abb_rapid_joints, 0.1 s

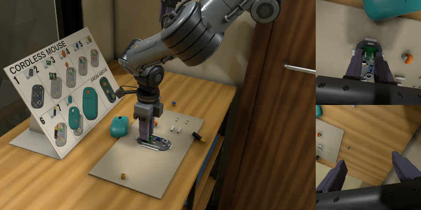R joints 15 0 -7 98 26 -112 130, 500 -207 286, 3 13 -99, 54 -83 -9, 94. L joints 35 26 -73 69 -57 -38 -67, 400 167 37, 0 0 -100, 0 -100 0, 27. Torso joints 701. Base. Camera 67 952 646, 31 -80 -51, -92 -39 5
T_ROB_R: MoveAbsJ [14.5,0.4,-7.2,98.4,26.0,-112.2,130.0], vmax, fine, tool0;
T_ROB_R: g_MoveTo 94.0;
T_ROB_L: MoveAbsJ [35.1,26.2,-73.0,68.5,-56.6,-38.3,-67.3], vmax, fine, tool0;
T_ROB_L: g_MoveTo 26.9;
Set_torso [701.4];
Set_base [0.0,0.0,0.0];

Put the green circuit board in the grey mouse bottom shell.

T_ROB_L: MoveAbsJ [35.1,26.2,-73.0,68.6,-56.6,-38.3,-67.3], vmax, fine, tool0;
T_ROB_L: g_MoveTo 31.9;
Set_base [-0.3,0.2,0.0];
